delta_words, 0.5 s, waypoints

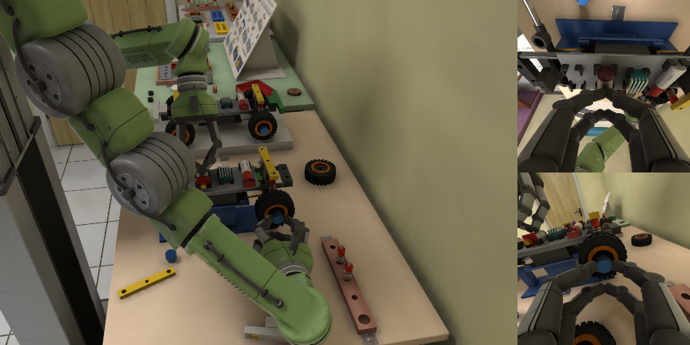R 34 595 640, -13 19 97, 98 19 9, 17, tips 18 -15 146, 18 17 147, -18 7 142, -18 -5 142. L -119 497 719, 10 82 -56, 98 -1 17, 0, tips 18 8 147, 18 -4 144, -18 -5 147, -18 7 147. Base. Camera 670, 0 58 81, 100 0 0

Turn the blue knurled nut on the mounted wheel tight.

R left 11 up 12 tipnear 11 cw 10 tipleft 61 close 15t500512495i500482492m500492496r500508495 L down 11 away 1 tipaway 0t500495497i500507499m500510495r500490495 B500500500
